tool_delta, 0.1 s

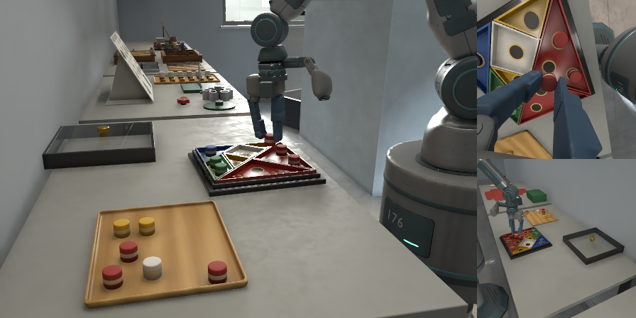R 89 306 1039, 7 100 -5, 89 -9 -44, 26. Base. Camera 394, 0 33 94, 100 0 0

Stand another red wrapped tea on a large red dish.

R511497506500501500494 B500500500
